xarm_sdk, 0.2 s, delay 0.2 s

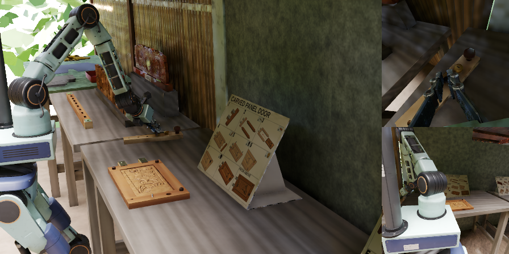R 510 323 56, 47 62 -63, 80 -60 0, 13. Base. Camera 235 -1980 686, 18 95 -26, 98 -20 -5
arm.set_servo_cartesian([510.1, 322.6, 56.2, -180.0, -50.7, 53.0])
arm.set_gripper_position(77)
base.move(0.0, 0.0, 0.0)

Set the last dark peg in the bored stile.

arm.set_servo_cartesian([505.6, 301.5, 77.8, -180.0, -50.6, 51.5])
arm.set_gripper_position(43)
base.move(-0.1, -0.1, 0.0)
